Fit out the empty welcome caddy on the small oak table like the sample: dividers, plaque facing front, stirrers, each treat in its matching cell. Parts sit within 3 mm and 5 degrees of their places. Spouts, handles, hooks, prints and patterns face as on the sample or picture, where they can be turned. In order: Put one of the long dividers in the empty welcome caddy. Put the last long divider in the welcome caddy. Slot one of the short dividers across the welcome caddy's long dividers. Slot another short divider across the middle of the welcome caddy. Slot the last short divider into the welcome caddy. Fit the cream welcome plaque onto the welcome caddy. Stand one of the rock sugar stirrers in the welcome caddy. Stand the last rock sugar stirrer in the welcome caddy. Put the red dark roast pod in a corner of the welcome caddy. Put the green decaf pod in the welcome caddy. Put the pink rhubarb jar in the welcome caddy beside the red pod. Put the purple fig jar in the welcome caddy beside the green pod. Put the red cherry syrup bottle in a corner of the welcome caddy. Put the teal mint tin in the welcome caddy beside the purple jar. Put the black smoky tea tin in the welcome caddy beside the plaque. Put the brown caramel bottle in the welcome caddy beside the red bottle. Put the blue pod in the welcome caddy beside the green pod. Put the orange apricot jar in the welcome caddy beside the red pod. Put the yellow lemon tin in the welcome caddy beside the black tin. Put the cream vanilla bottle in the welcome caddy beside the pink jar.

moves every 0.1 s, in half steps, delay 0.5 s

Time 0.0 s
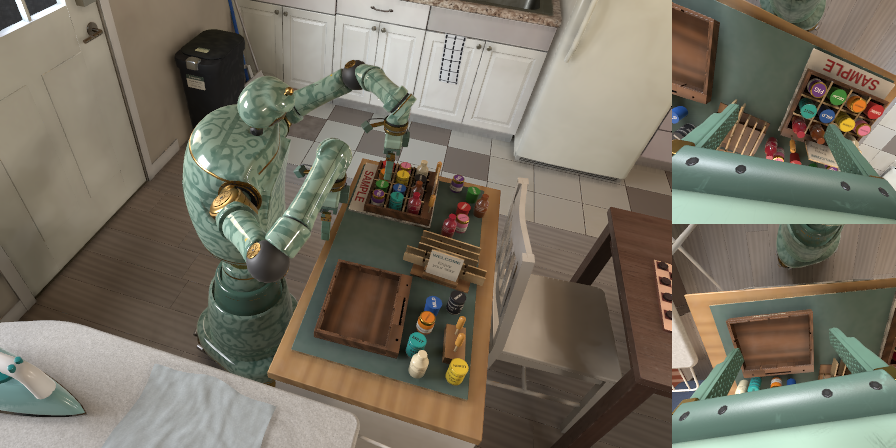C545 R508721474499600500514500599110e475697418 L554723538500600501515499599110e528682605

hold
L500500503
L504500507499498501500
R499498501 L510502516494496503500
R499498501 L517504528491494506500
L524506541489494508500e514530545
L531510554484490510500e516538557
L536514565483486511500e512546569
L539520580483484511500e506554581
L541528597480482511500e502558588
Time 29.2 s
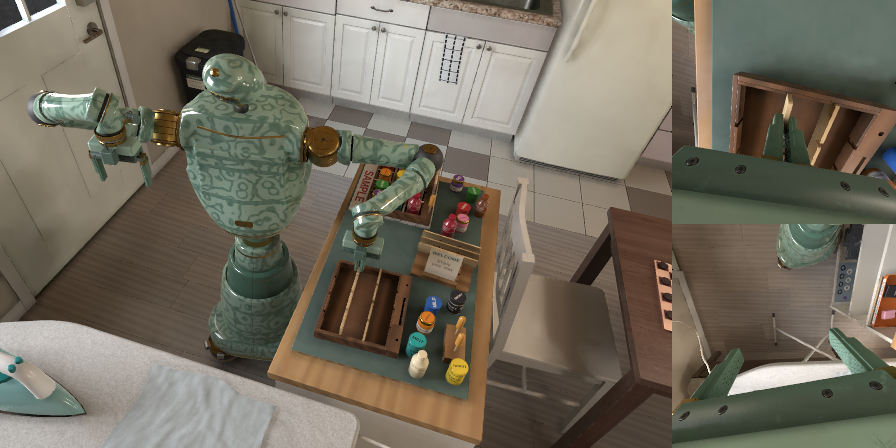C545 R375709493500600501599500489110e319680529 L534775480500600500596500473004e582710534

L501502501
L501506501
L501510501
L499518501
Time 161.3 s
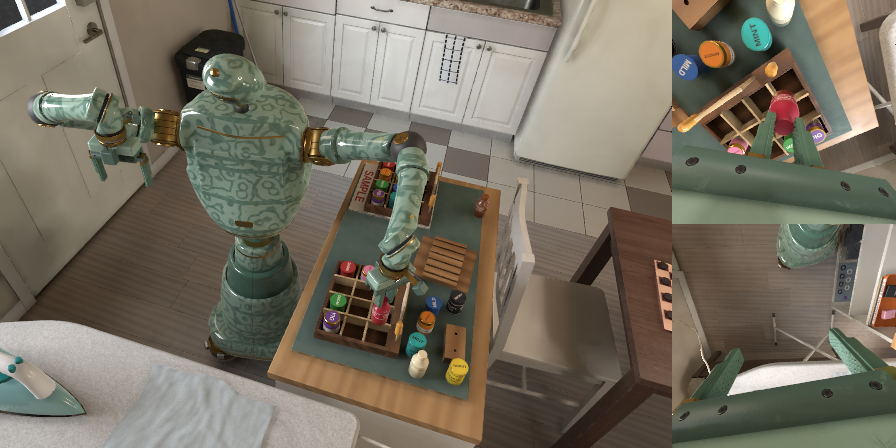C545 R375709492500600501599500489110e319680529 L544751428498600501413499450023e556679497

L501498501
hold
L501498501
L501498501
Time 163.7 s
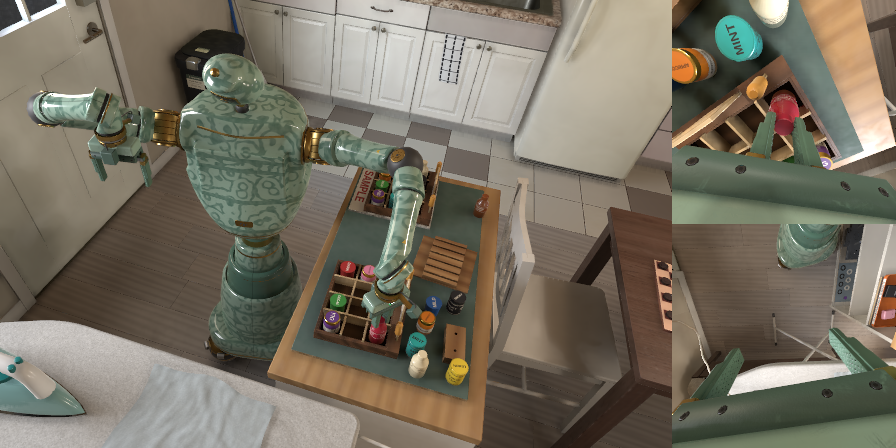C545 R375709493500600501599500489110e319680529 L545766426500600501413500451023e556686493

hold
hold
L499498501
hold
hold
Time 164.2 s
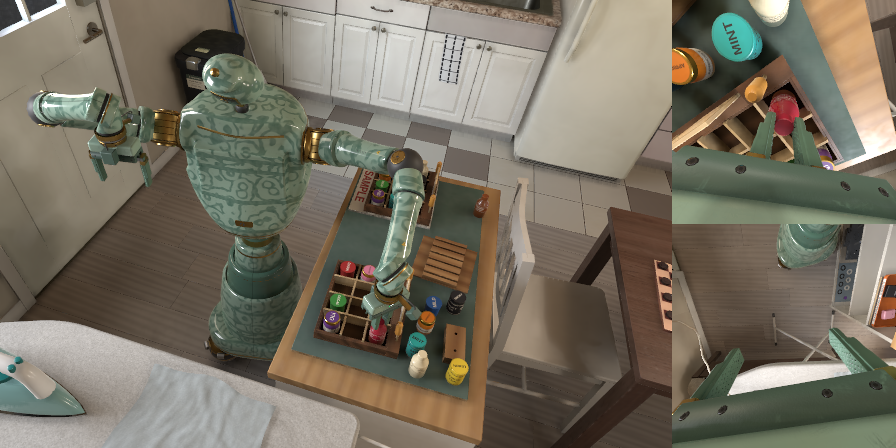C545 R375709493500600501599500489110e319680529 L545767427500600501413500451023e556686493

hold
L499498501500500500511
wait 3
L501496501
L501486501500498500500
L504476499500488500500
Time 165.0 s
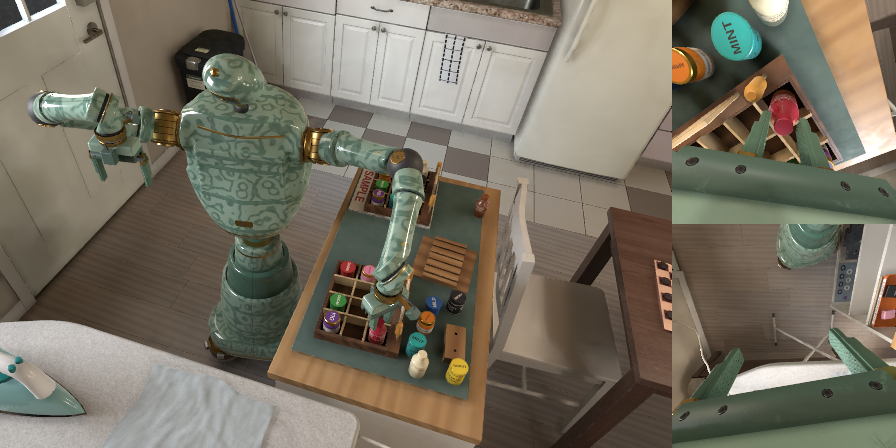C545 R375709493500600501599500489110e319680529 L545767427500600501413500451034e556686493

L511468497500474500500
L521470493499458499524
L527478490497440500500e503498503
L534486489499428501500
L538492488499422501500e500508494
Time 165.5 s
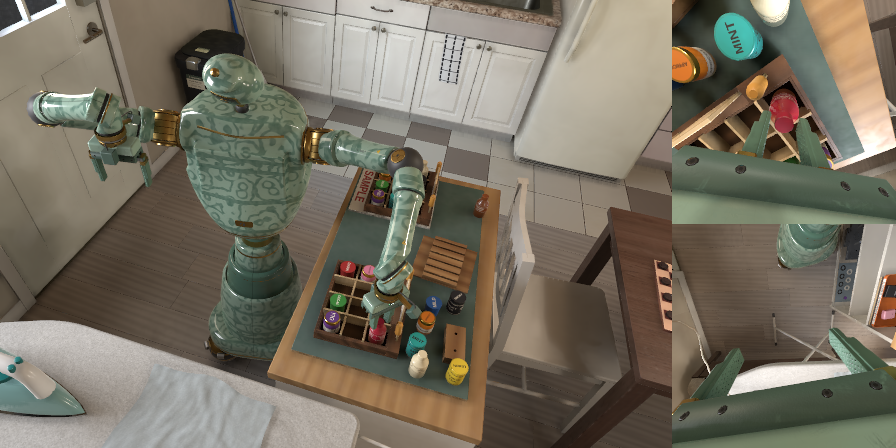C545 R375709493500600501599500489110e319680529 L545765427500600501415500448034e556685493

L538492488499420499500e499508493
L538492488499418499500e501512496
L538494488499418501500e499512493
L538496488499418501500e499514493
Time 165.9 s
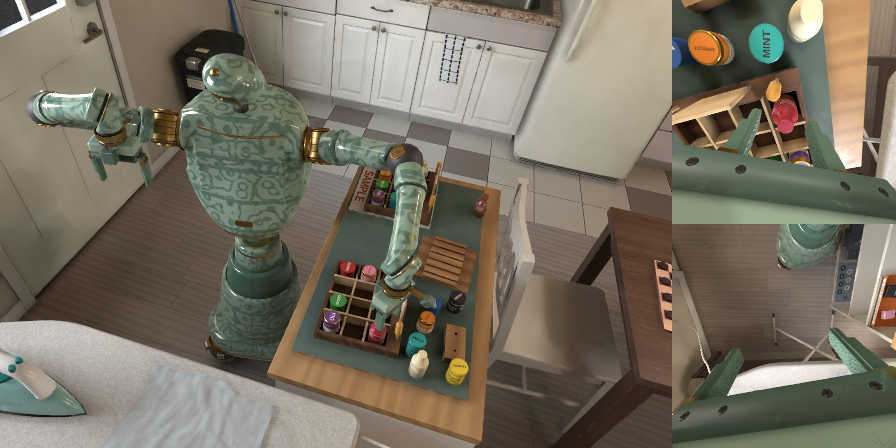C545 R375709493500600501599500489110e319680529 L551760425500600500443500418058e556683494

L538500488500420500500e494516489
L537508489500424500500e496522487
L530522490500434500500e496526487
L523536492497448500500
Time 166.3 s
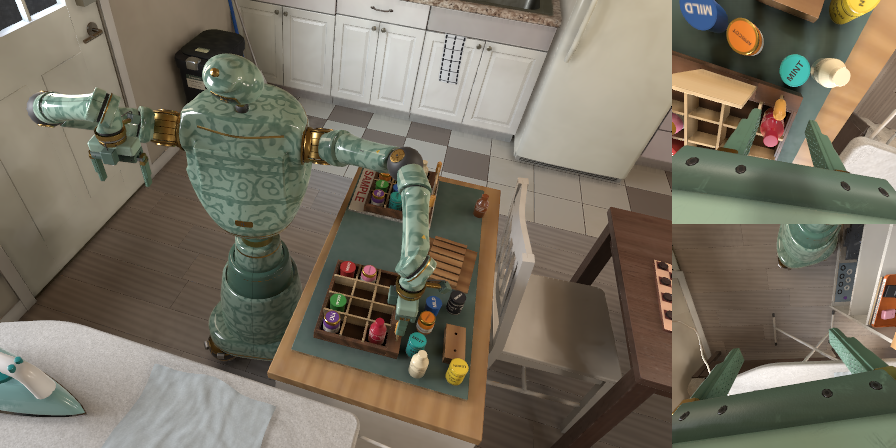C545 R375709493500600501599500489110e319680529 L559758422500600499499499400058e556686493

L517540495497466500500
L510534499500482500500
L503520500
L500508500
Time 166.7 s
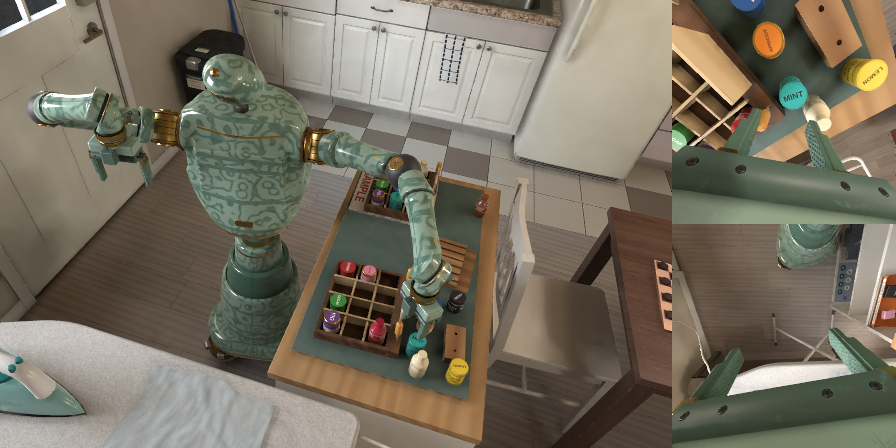C545 R375709493500600501599500489110e319680529 L567761419501600499552499415058e555690490

hold
hold
L501502501
L503508503
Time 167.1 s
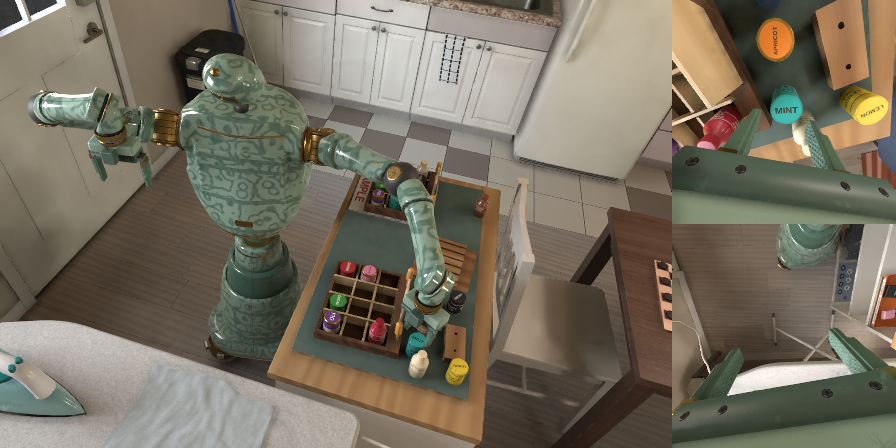C545 R375709493500600501599500489110e319680529 L569768419501600499566498425058e554694488

L506514503503498500500
L507520504504498501496
L506526503
L503530503500500500496
L501524501500500500500
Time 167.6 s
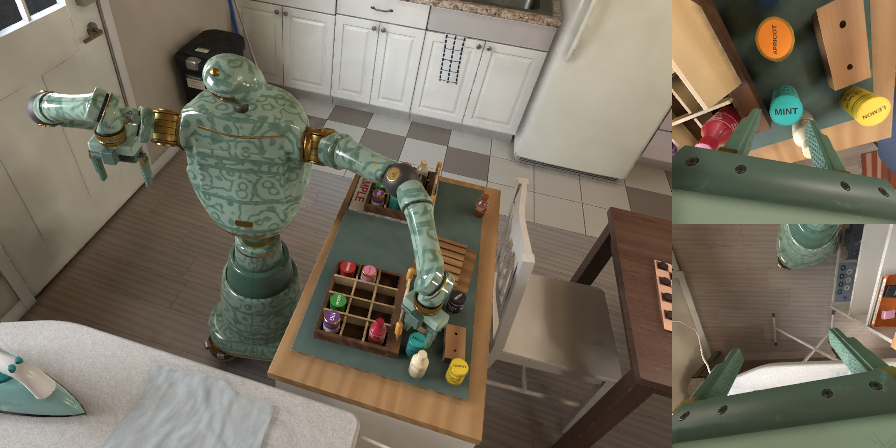C545 R375709493500600501599500489110e319680529 L570768419501600499566498425058e554695488

L500516500
L500508500
hold
hold
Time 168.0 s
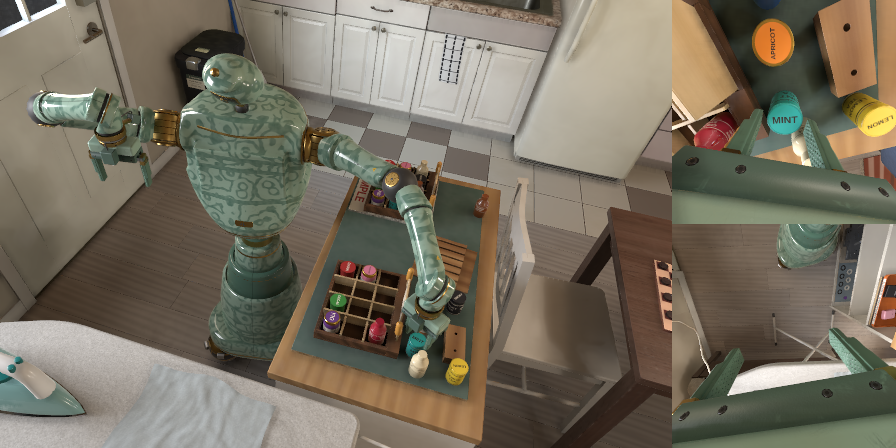C545 R375709493500600501599500489110e319680529 L571773419501600501566500425050e554698487

L499498501500500500496
hold
L500500500500500500496
hold
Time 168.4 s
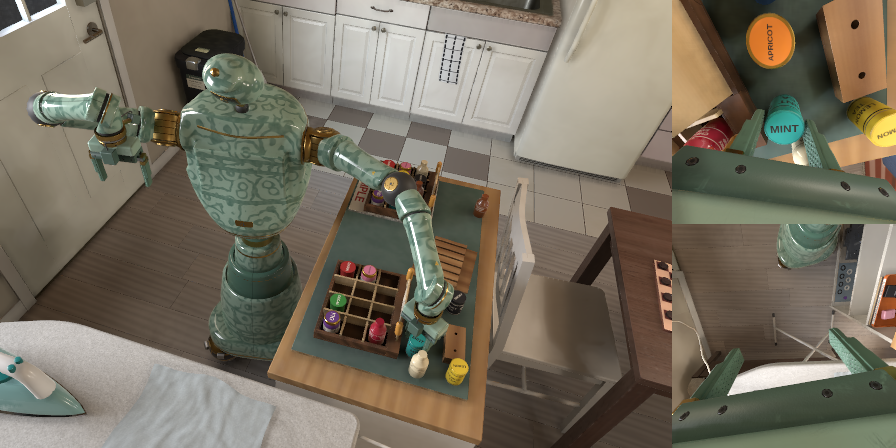C545 R375709493500600501599500489110e319680529 L571777419501600501566500425050e553700486

hold
hold
L500488500500500500496
L499472501
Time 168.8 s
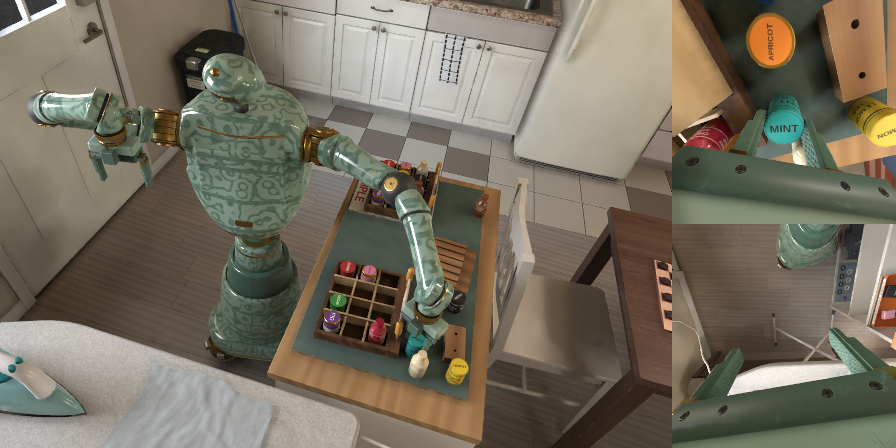C545 R375709493500600501599500489110e319680529 L571777419501600501566500425045e553700486

L494444500500506500500
L489420497500514500500
L475402491500528500500
L463402485500542500500e487470498
L448420478499556501500e480478494
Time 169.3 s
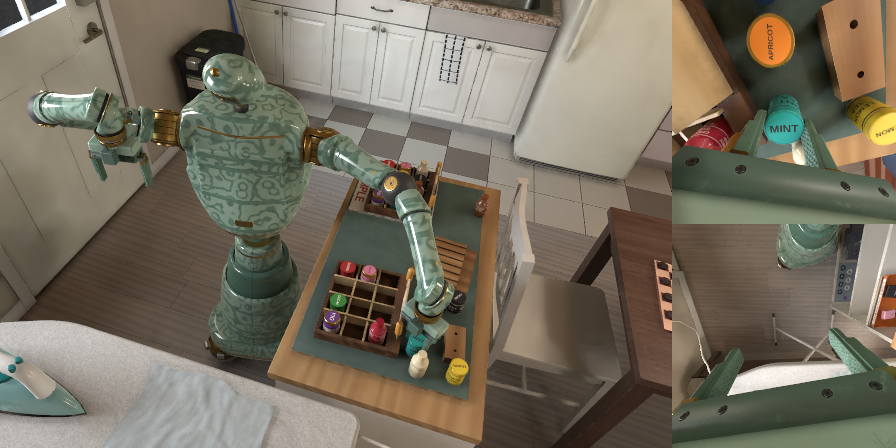C545 R375709492500600501599500489110e319680529 L571774419501600501566500425044e554698486

L434444475499568501500e470482481
L422470475499576501500e468486481
L415490482499578501500
L412504505499574501500
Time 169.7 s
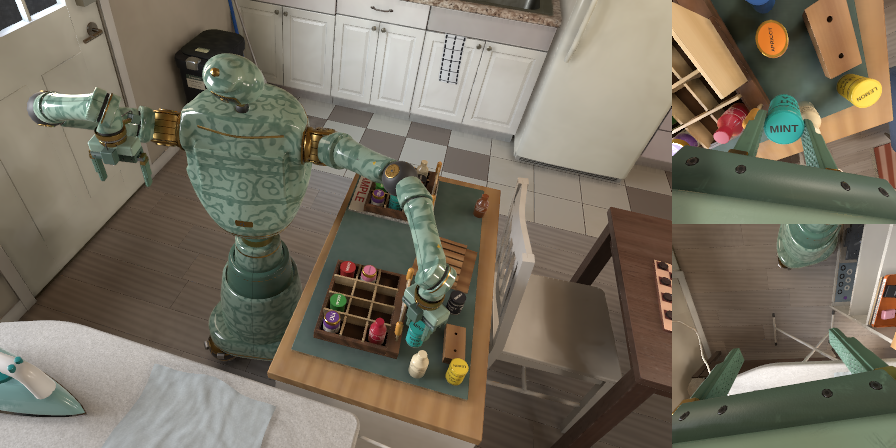C545 R375709493500600501599500489110e319680529 L566755417501600500550500414044e552691488

L416510529497564500500
L426522556499552501500
L436536571500540500500
L450550572501528501500
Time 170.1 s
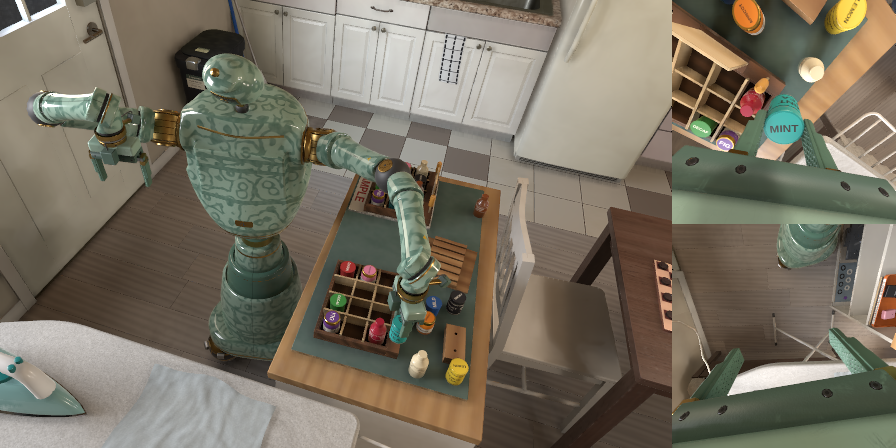C545 R375709493500600501599500489110e319680529 L550748412499600500499500400044e547688484

L463556559501520501500
L477548539501512501500
L488532523500506500500
L496514510
